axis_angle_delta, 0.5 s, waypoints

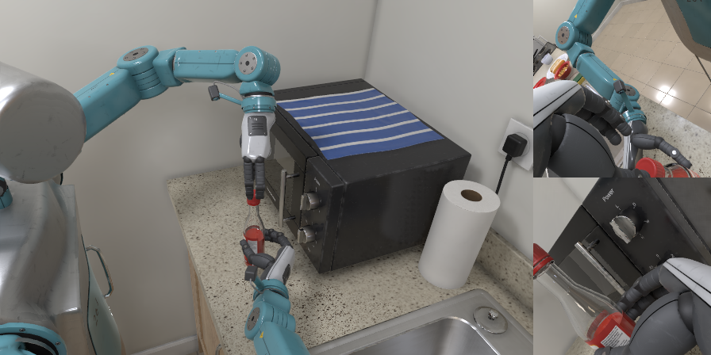R 452 100 1038, -23 97 -11, 97 23 -1, 38, tips 15 19 124, 20 72 125, 4 73 125. L 444 106 1183, 0 0 -100, 28 96 0, 41, tips 16 -19 124, 21 -75 126, 4 -75 125. Camera 210 -517 1672, 32 75 -58, 93 -37 3

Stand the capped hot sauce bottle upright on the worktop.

right position: -0.2 0.0 -0.7; rotation: 0.00 0.01 -1.00 0.5; gripper: 2.4; thumb: 0.3 2.9 -0.8; index: 0.0 -1.7 -0.4; middle: 0.1 -1.0 -0.3
left position: -0.6 0.2 0.2; gripper: 4.8; thumb: 0.0 0.4 0.0; index: 0.0 -0.3 0.0; middle: 0.0 -0.3 0.0
